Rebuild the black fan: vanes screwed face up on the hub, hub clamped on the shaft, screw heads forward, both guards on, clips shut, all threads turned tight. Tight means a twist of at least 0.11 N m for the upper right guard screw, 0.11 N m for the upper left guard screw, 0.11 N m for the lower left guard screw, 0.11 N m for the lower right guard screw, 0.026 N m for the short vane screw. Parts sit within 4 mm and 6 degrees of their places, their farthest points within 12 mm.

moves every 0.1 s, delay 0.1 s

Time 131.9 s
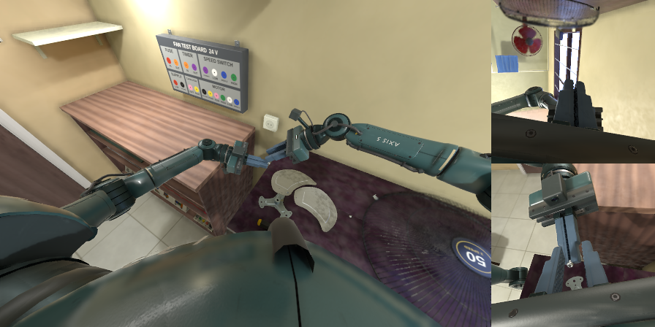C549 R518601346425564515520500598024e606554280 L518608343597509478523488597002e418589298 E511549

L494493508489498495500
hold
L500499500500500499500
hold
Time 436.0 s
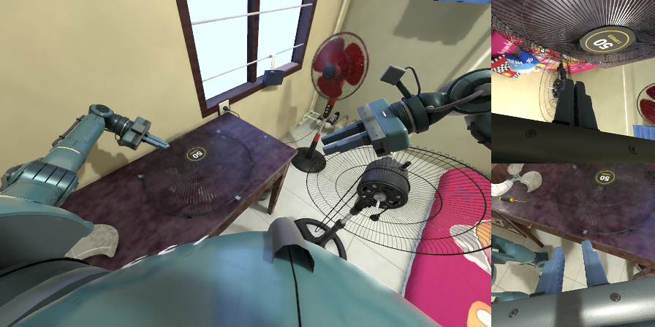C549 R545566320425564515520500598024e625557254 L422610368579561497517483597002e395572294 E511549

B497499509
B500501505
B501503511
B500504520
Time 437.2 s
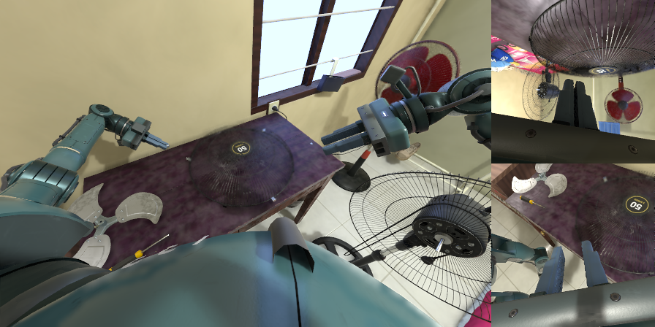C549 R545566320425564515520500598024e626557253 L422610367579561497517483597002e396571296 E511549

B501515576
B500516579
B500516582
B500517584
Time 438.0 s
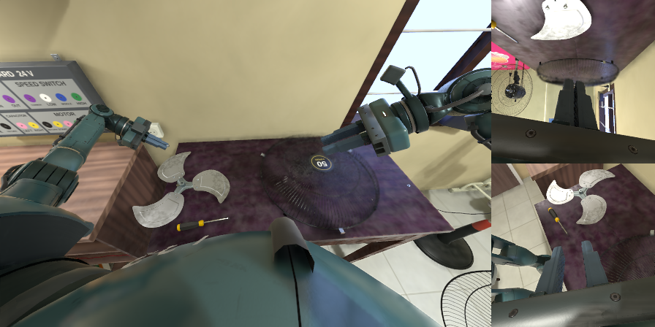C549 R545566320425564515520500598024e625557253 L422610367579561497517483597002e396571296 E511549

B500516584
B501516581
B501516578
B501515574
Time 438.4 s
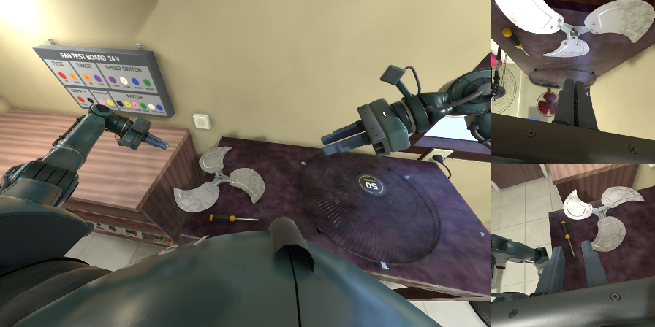C549 R545566320425564515520500598024e624557257 L422610368579561497517483597002e393572293 E511549

B500514571
B500513565
B501512560
B501510553
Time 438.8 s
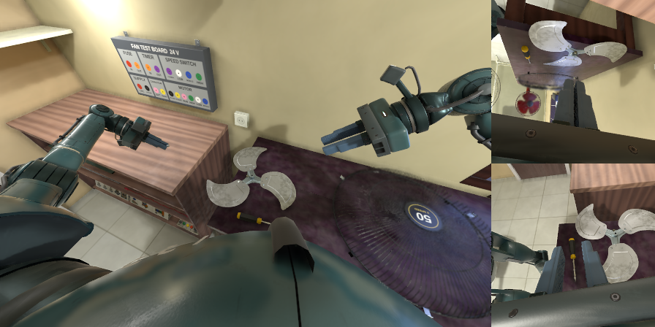C549 R545566320425564515520500598024e626557253 L422610367579561497517483597002e396571296 E511549

B501509548
B500508541
B500507534
B500505526
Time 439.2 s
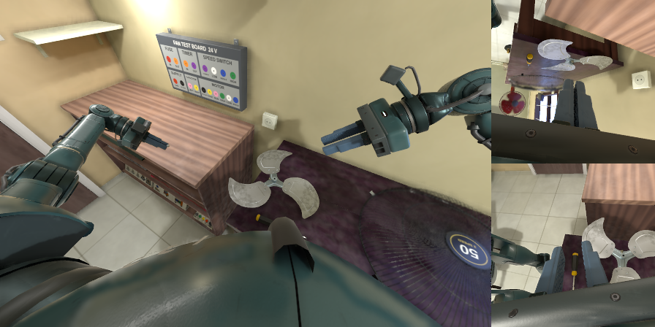C549 R545566320425564515520500598024e625557255 L422610367579561497517483597002e395571295 E511549

B501503518
B501502510
hold
hold
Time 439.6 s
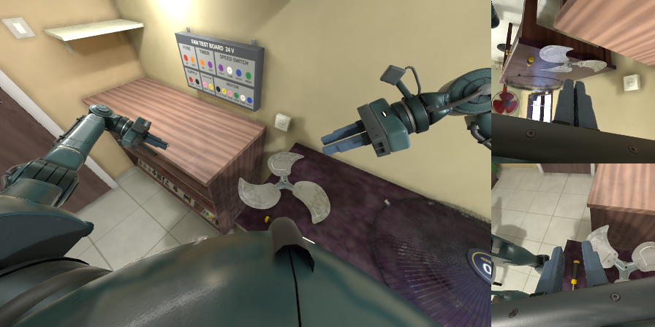C549 R545566320425564515520500598024e626557253 L422610367579561497517483597002e396572296 E511549

hold
hold
hold
R491507507 L513500497
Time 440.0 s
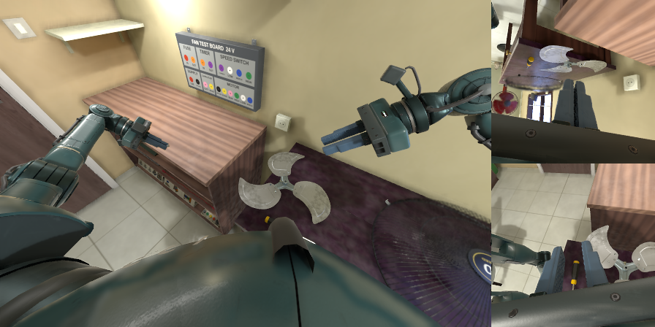C549 R545566320425564516520500598024e625557253 L422610368579561497517483597002e396571296 E511549

R482515515 L529500494500498499500
R472523523 L545499493502490493500
R467527528 L554497494504481486500
R463530530 L559496492505478481500
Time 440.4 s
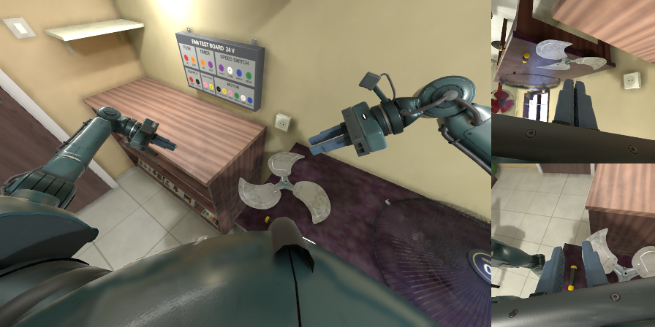C549 R538571325425564515520500598024e621560259 L433610366581559502511482598002e394577289 E511549

R463530531 L560494491504480479500e502532458
R463531531 L561494489503487479500e512531470
R463531530 L562494488501495481500e523529484
R462532527 L564496485498505482500e532526500
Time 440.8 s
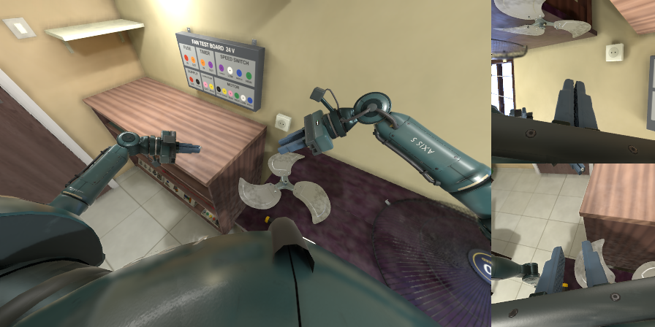C549 R523584338425564515520500598024e609566273 L459608362590533528479478595002e394590273 E511549

R462532523 L564496483495514484500
R467529515 L562496480492522485500
R475522508500500500500 L558496480490527487500
R487512503 L546496482490525490500
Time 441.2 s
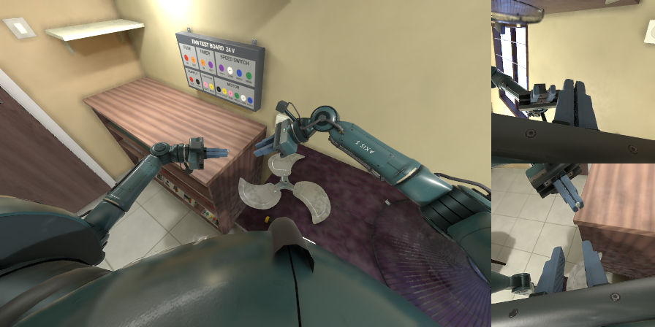C549 R507597347425564515520500598024e595572281 L486606354599512510492489599002e409599277 E511549

L532497487492520494500
R500500500 L516499492496511497500
L506499497
hold
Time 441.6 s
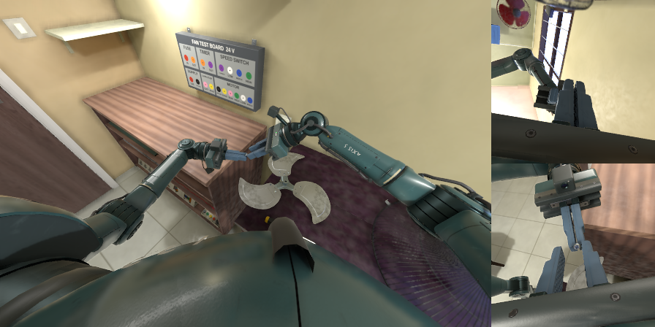C549 R504600348425564515519500598024e592573282 L500605349598501480520499598002e423599288 E511549

hold
hold
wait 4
R499503500500500500491
R497507501
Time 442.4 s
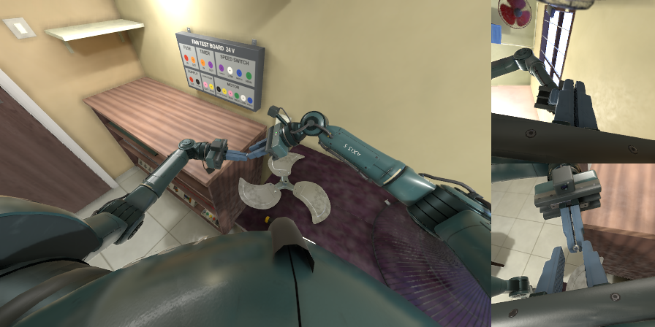C549 R504600348425564515520500598024e592573282 L500605349598501480520499598002e423599288 E511549

R496509502
R496508503
hold
hold
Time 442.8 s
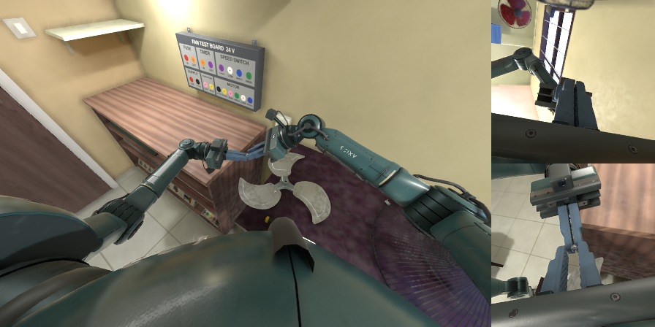C549 R502603349425564515520500598015e590574282 L500605349598501480520499598002e423599288 E511549

R500500500
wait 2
R499501500
R498502501
R497503501
R497503501
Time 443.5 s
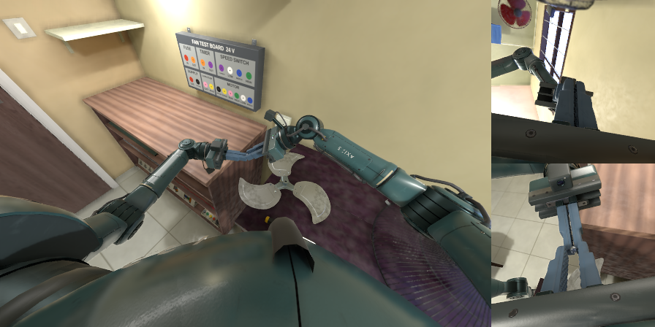C549 R502604349425564515520500598015e590575283 L500605349598501480520499598002e423599288 E511549

R500500500
hold
hold
hold
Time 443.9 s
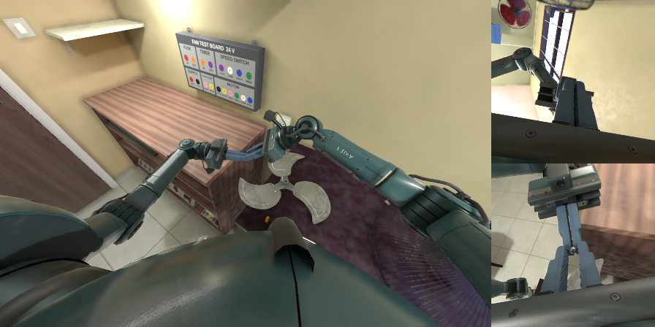C549 R501604349425564515520500598015e589575283 L500605349598501480520499598002e423599288 E511549

R500500500
hold
hold
R501499500
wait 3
R500499500500500500492
hold
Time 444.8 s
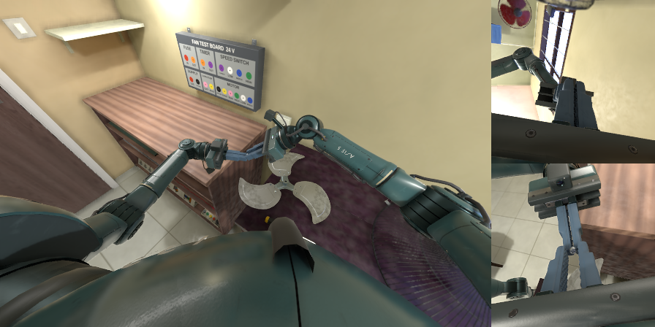C549 R502604349425564515520500598015e590574283 L500605349598501480520499598002e423599288 E511549

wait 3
R500500500500500500497
hold
hold
L500500500500500500518
hold
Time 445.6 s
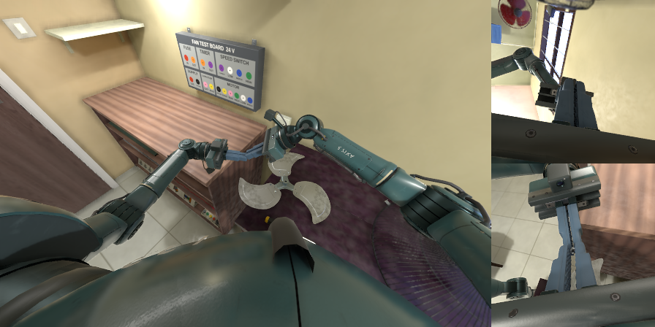C549 R502604349425564515520500598008e590574283 L500605349598500480520499598002e423599288 E511549

hold
hold
hold
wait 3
R509498499505496499500 L486500503500500500503
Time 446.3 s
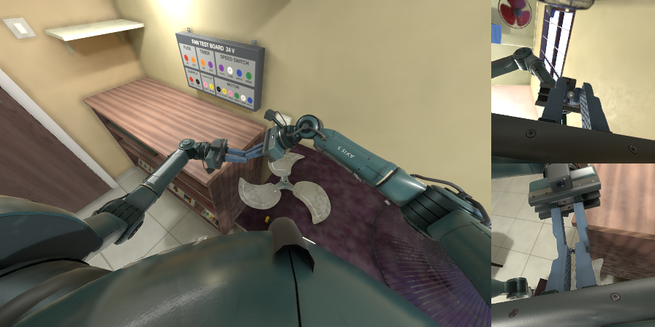C549 R502604349425564515520500598008e590574283 L500605349598500480520499598020e423599288 E511549

R518498498509491497500 L472500506501499501500
R525508498511485494500 L464501508508497503500
R527520499511480491500 L465502509517495506500
R529526499511478489500 L469504509525494510500
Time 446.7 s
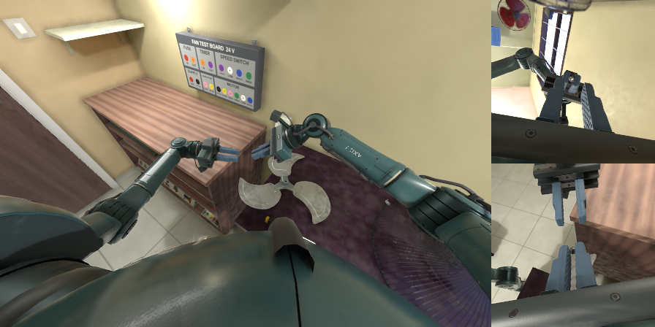C549 R508604349426566513507489599008e593574281 L491605351598503482518495598023e419597288 E511549

R528526499510477487500 L475504510529495513500
R528525499510476486500 L478504510531497516500
R529525499510476486500 L478504512531498518500e476488495
R530526499509476486500 L477504512531499518500
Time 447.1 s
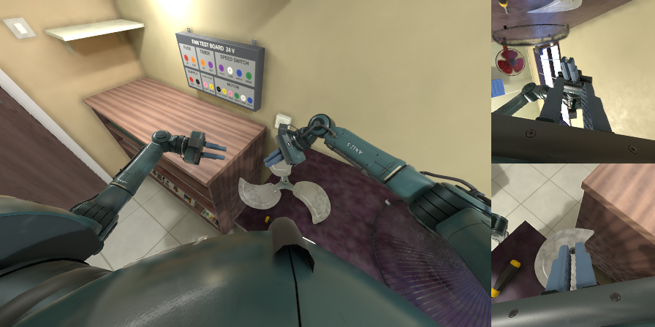C549 R520615348437578500471477593008e592572283 L480607355597525495516460590023e409595285 E511549

R530526500509476486500 L477504512531500519500
R529525501510477487500 L477504513529501519500
R530525500510477487500 L477503513528502520500
R531524500509476486500 L477503512527504521500
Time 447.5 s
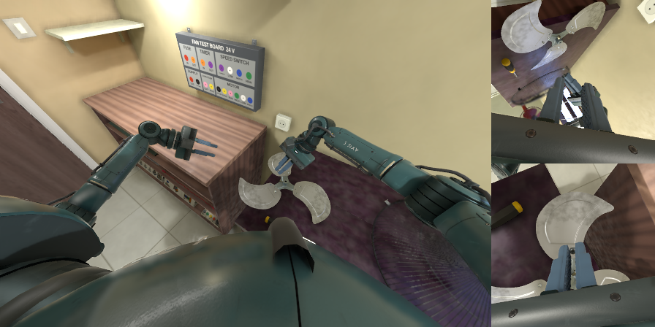C549 R533626348455589492437474573008e590569285 L470609360586549512531430565023e400590282 E511549

R531524501509476486500 L476503512525505522500
R530524502510476487500 L475503512523507524500
R530525502510477487500 L475502512522508526500
R530524502509477487500 L475502511520509527500
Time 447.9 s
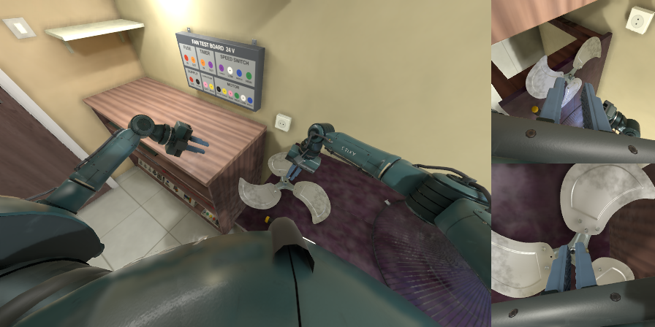C549 R546636348476597493412481544008e590568286 L460610365569567528558426534023e394585281 E511549

R527524502509476487500 L475502512518510528500
R519523502506476489500 L475501512517511529500
R511524501503476491500 L474501512518511529500
R504525500501481494500 L474500512518510529500
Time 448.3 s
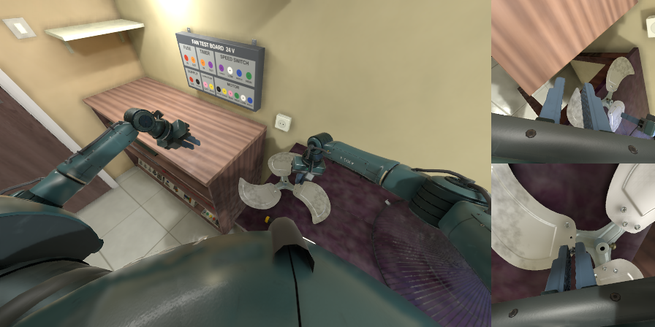C549 R556645349493600499401493513008e591569285 L451610370546579540584447508023e390578283 E511549

R501524499501487498500 L475499512517510528500
R500515500 L479499510514509524500
R500505500500498500500 L485500507511506518500
L492499504506503510500
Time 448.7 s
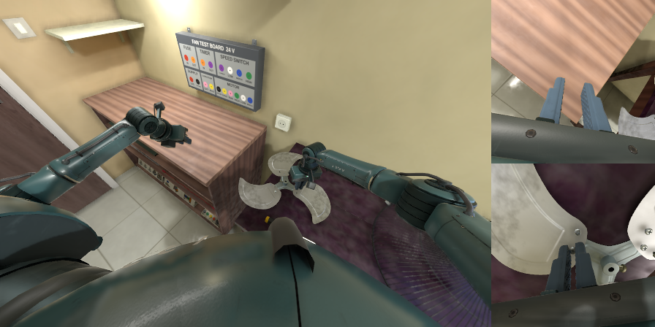C549 R558655349500600500401500488008e586572286 L439610375517581557598490484023e387574283 E511549

L497500501
L499500501500500500500
hold
L500500500
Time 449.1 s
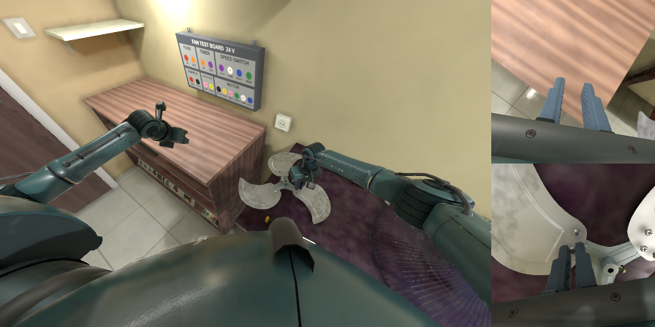C549 R558655349500600500401500487008e586572286 L437610376512579561598500481023e386574283 E511549

hold
R500501501
R498505503
R495508504500500499500
R496506503
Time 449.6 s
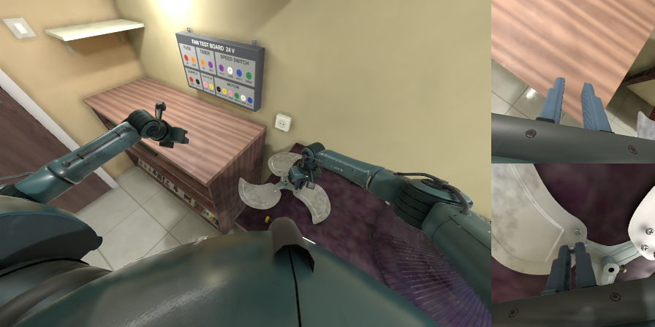C549 R558656350500600500401500488008e585573286 L437610376512579561598500481023e386574283 E511549

hold
hold
hold
R500501500
R500503501
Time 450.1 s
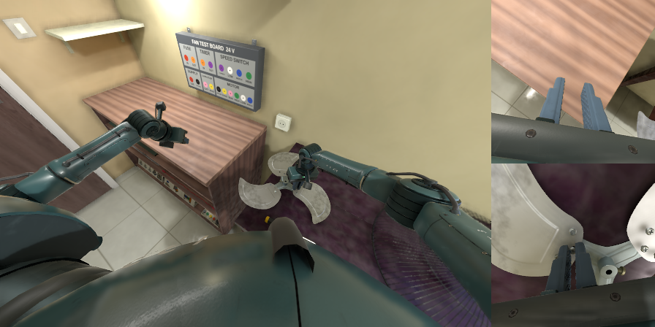C549 R557658351501600500401501488008e582573287 L437610376512579561598500481023e386574283 E511549

R500503501
R500503500500504500500
R499502500500523500500
R499502500500543500500
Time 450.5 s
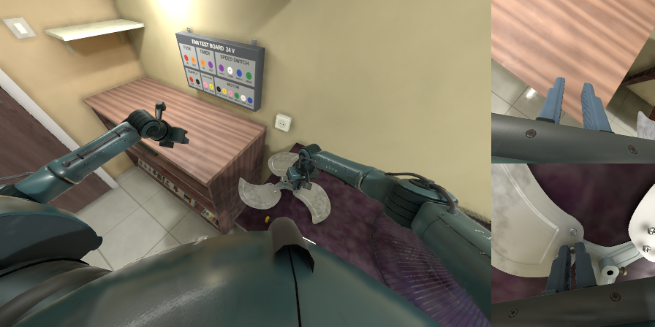C549 R557658351501600500401501488008e582574287 L437610376512579561598500481023e386574283 E511549

R499502500500554500500
R501501500500556500500
R501500500500556500500
R501500500500553500500
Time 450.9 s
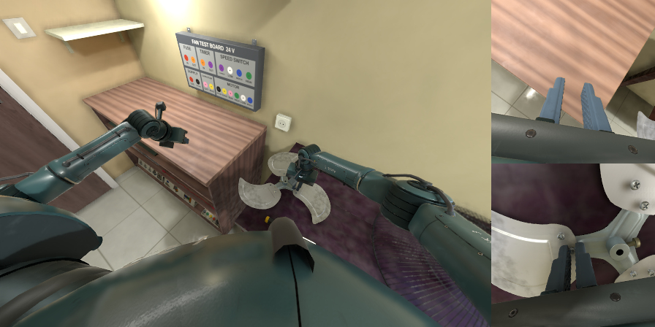C549 R557659351501600500417501556008e581575287 L437610376512579561598500481023e386574283 E511549

R500500500500533500500
R500500500500512500500
hold
hold
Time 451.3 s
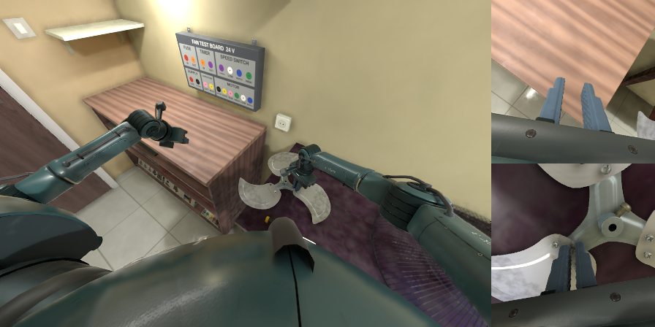C549 R557659351501600499455501589008e581576286 L437610376512579561598500481023e386574283 E511549

R500500500500522500500
R500501500501545500500
R500502500501555500500
R500502499500555500500
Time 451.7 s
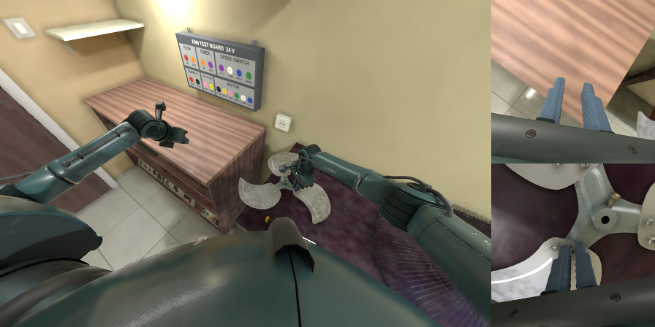C549 R557659351501600500484500599008e581576286 L437610376512579561598500481023e386574283 E511549

R500502499500555500500
R500502499500555500500e498507497
R500502499500555500500
R500502500500555500500
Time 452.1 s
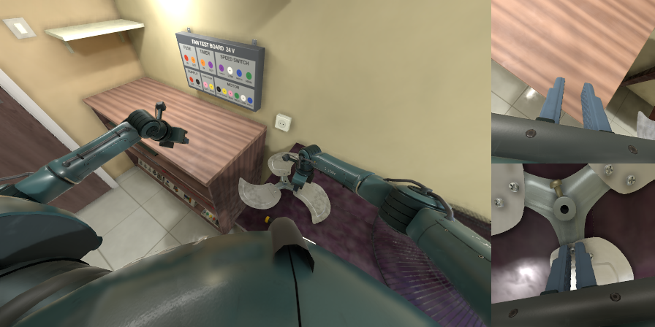C549 R557659351501600500560499580008e581578285 L437610376512579561598500481023e386574283 E511549

R500502500500555500500
R500502500500555500500
R500502499500555500500
R500502499500555500500
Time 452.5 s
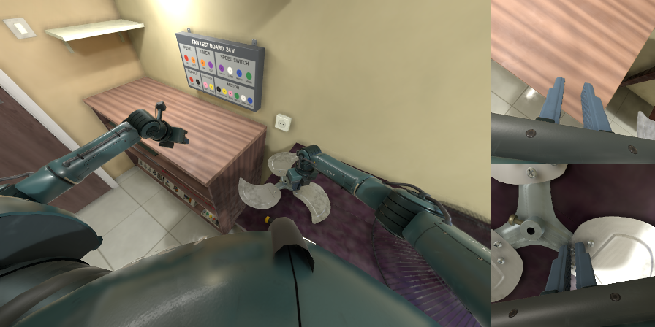C549 R557659351501600500597499523008e580579284 L437610376512579561598500481023e386574283 E511549

R500502499499556500500
R500502499499555500500
R500502499500555500500
R500502499500555500500
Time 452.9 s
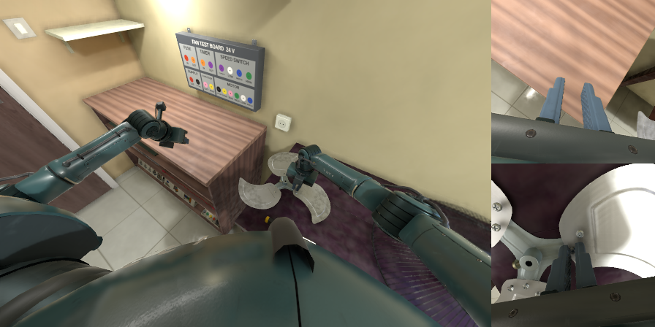C549 R557659351501600500578499438008e579581284 L437610376512579561598500481023e386574283 E511549

R500502499500555500500
R500502500499555500500e494507497
R500502500499555500500
R500502499500555500500
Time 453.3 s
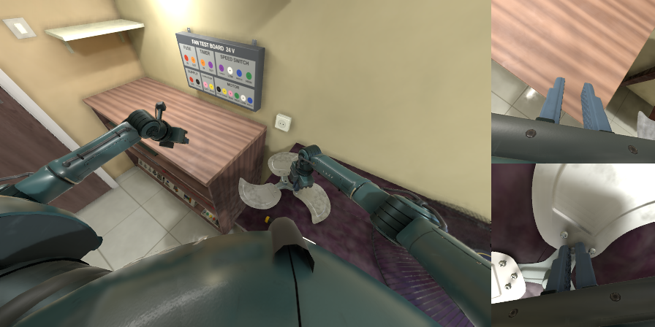C549 R557659351501600500510500400008e578583282 L437610376512579561598500481023e386574283 E511549

R500501499500555500500
R500501499500552500500
R500501500500533500500
hold
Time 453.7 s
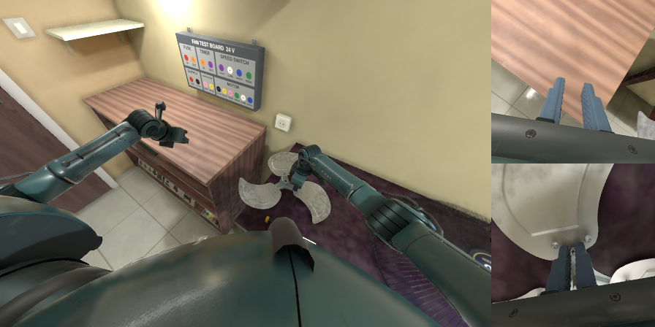C549 R557659351501600500436501423008e577585281 L437610376512579561598500481023e386573283 E511549

hold
hold
R500501500499500500505
hold
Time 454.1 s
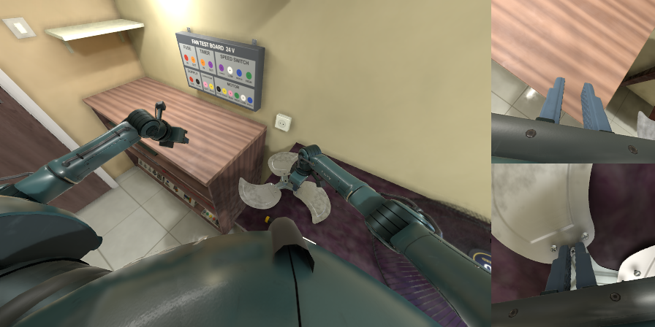C549 R557659351501600500428501430008e576585281 L437610376512579561598500481023e386573283 E511549

hold
R499500500
hold
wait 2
R500489500500498500525
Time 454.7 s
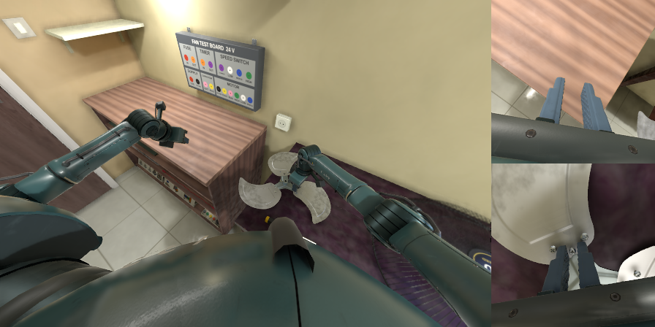C549 R557659351501600499428500430013e576585281 L437610376512579561598500481023e386573283 E511549

R500478500500493500500
R501480500501482500500
R501489499500470500500
R500493500500464500500
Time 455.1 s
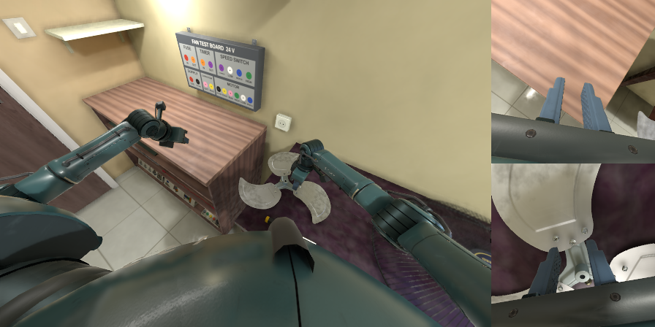C549 R557653351501600500442501418038e580584281 L437610376512579561598500481023e386573283 E511549

R500493501500462501500
R500494500500462500500
R499495501500462500500
R498496502500462500500
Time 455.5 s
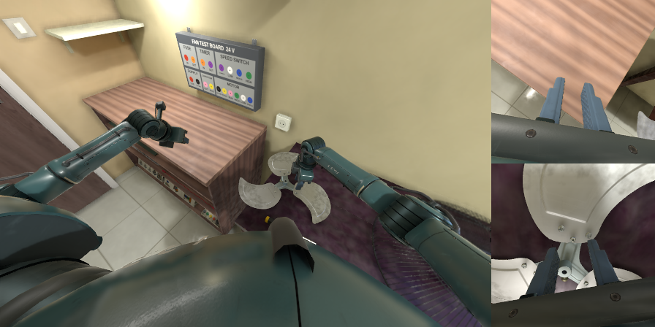C549 R556650351501600500493500400038e582581282 L437610376512579561598500481023e386573283 E511549

R498497502500462500500
R496498502500463500500
R496499503500462500500
R494500503500462500500
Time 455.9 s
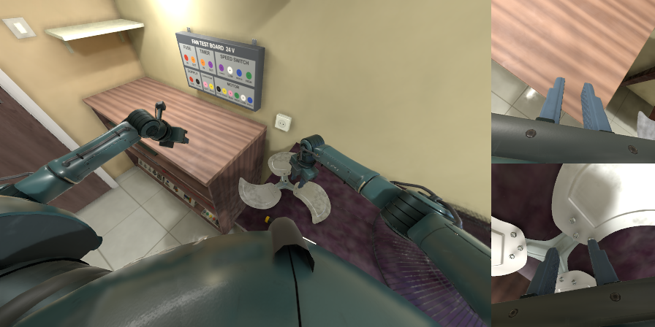C549 R555649352500600500547500412038e583579283 L437610376512579561598500481023e386573283 E511549

R495500504500463500500
R494500504500463500500
R495500504500462500500
R495500504501462500500
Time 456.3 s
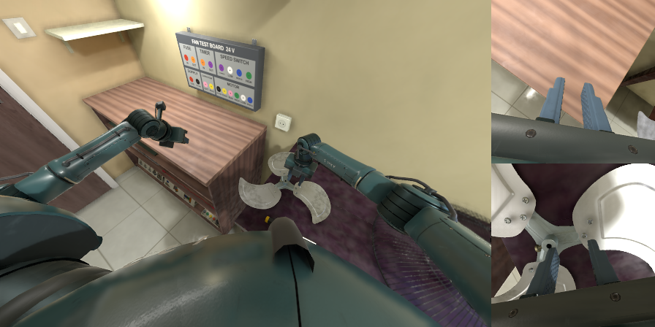C549 R553649353500600500586499449038e580577286 L437610376512579561598500481023e386573283 E511549

R495500504501462500500
R494500503500462500500
R494500504500463500500
R495500504500463500500
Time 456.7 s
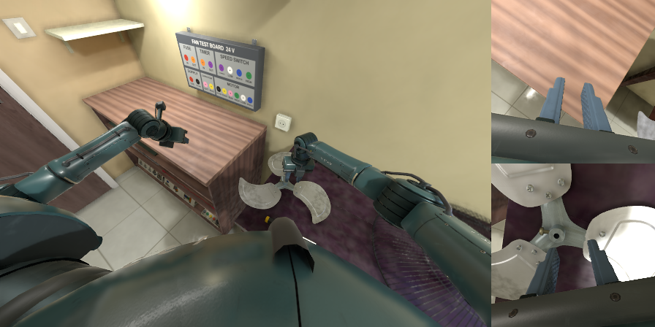C549 R551649355500600500600500502038e578575287 L437610376512579561598500481023e386573283 E511549

R495500504500462500500
R494500504501462500500
R495500504501462500500
R495500504500463500500
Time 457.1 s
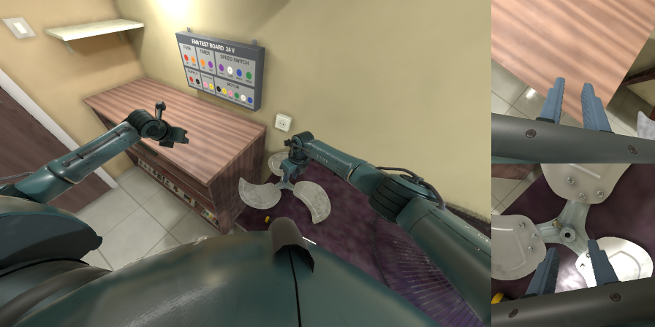C549 R548649356500600501584500554038e576573289 L437610376512579561598500481023e386573283 E511549

R495500504500463500500
R495500503500469500500
R497500502500477500500
R498500501500487500500
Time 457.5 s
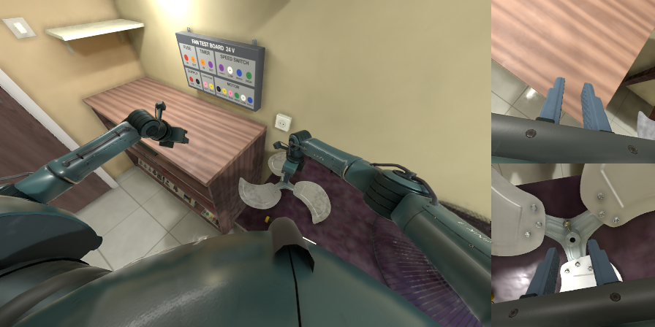C549 R546649358500600500549500587038e572572291 L437610376512579561598500481023e386573283 E511549

hold
hold
R500505500500500501500
R499511501
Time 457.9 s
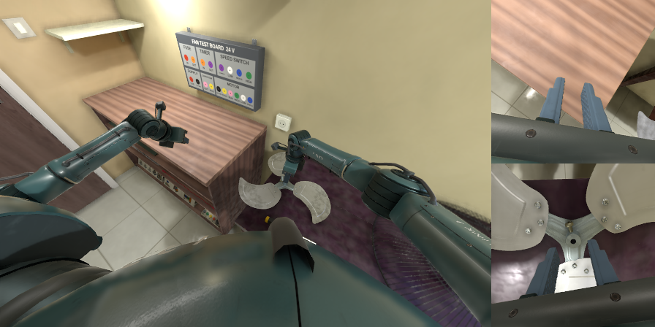C549 R546649358500600500542500591038e572571291 L437610376512579561598500481023e386573283 E511549

R499516501500500502500
R499518501
R500518500
R499515500501500500500
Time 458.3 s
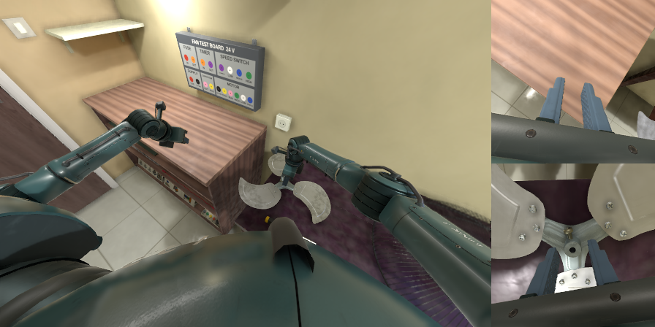C549 R546655358498600500542501591038e567573291 L437610376512579561598500481023e386573283 E511549

R500509500
hold
hold
hold
R501500500500500500477
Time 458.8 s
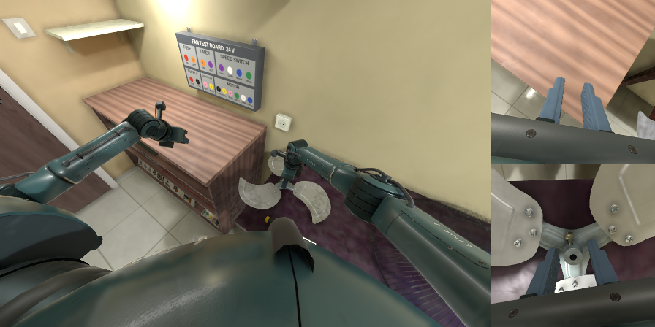C549 R546659358498600501542500591038e564575291 L437610376512579561598500481023e386573283 E511549

hold
hold
hold
hold
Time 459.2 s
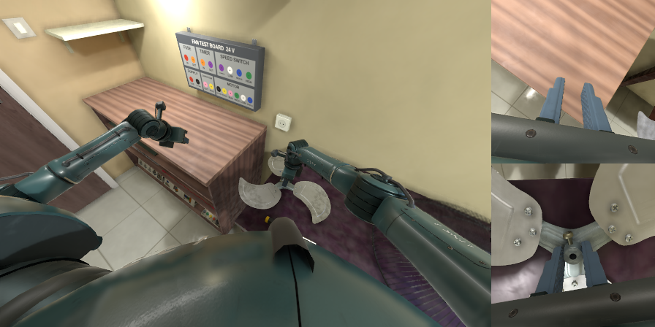C549 R546659358498600501542500591023e564575291 L437610376512579561598500481023e386573283 E511549

hold
hold
R500500500500500500490
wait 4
R500491501
R500482500
R502473498500502500500
R506471493500504500500e532496495
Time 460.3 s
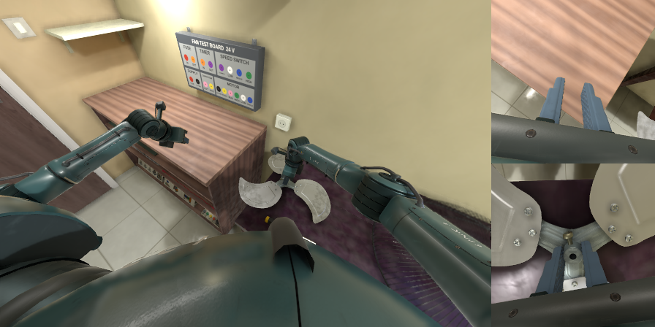C549 R546654358498600501542500591023e567574291 L437610376512579561598500481023e386573282 E511549

R514479485500509500500
R522491477500514500500
R526499472499517500500
R526499471499518501500
